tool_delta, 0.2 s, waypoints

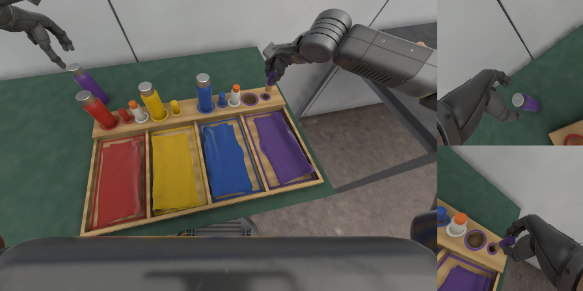R 180 382 462, 1 100 8, -20 -7 98, 16, tips 15 30 124, 24 62 125, 6 61 125, -10 43 56, -22 42 51. L -464 315 475, 0 100 0, 20 0 -98, 66, tips 15 -6 124, 23 -87 125, 6 -87 125, -9 -40 66, -21 -39 60. Base. Head 0 57. Camera 1313, 0 89 47, 100 0 0

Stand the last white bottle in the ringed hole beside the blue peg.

R501500504499500500485t501516495i498494498m500490495r500500500l500500500 L494498505500500500499t500500500i500501500m500501500r500500500l500500500 B500500500
